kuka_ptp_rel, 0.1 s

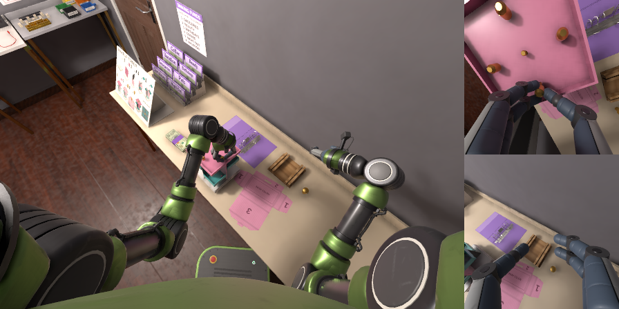R joints 29 -8 133 55 -97 70, 497 -301 354, 70 -5 -71, -8 -100 -1, 39, tips 0 -29 145, 12 27 147, -12 28 147. L joints -13 8 105 30 -92 129, 509 71 232, -2 6 -100, 32 -95 -7, 2, tips 0 10 145, 12 -12 147, -12 -6 146. Torso joints 762. Base. Camera 100 4 971, 50 4 -87, 7 -100 0

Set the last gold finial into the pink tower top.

R: GRIP(39.0)
L: PTP_REL {A1 0.04, A2 -0.03, A3 -0.17, A4 0.01, A5 0.15, A6 -0.13}
L: GRIP(0.0)
